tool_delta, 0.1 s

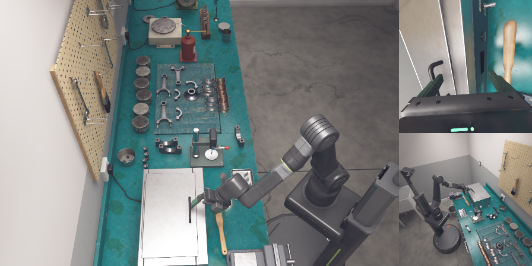R 35 1419 726, -54 84 -2, 84 54 3, 110. Camera 1576, 1 78 62, 100 -1 0

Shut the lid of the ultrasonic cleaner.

R500502502500500500501
